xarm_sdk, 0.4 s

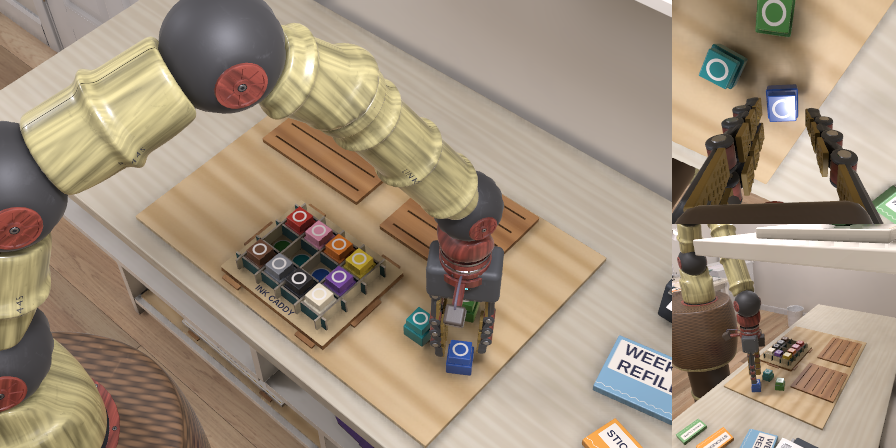R 336 -456 903, 0 0 -100, 1 -100 0, 42. Base. Camera -449 -526 2109, 61 18 -77, 20 -98 -7
arm.set_servo_cartesian([335.7, -455.5, 903.1, -179.9, 0.1, 0.6])
arm.set_gripper_position(267)
base.move(0.0, 0.0, 0.0)

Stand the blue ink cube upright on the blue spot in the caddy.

arm.set_servo_cartesian([337.0, -455.1, 899.4, -180.1, 0.2, 0.5])
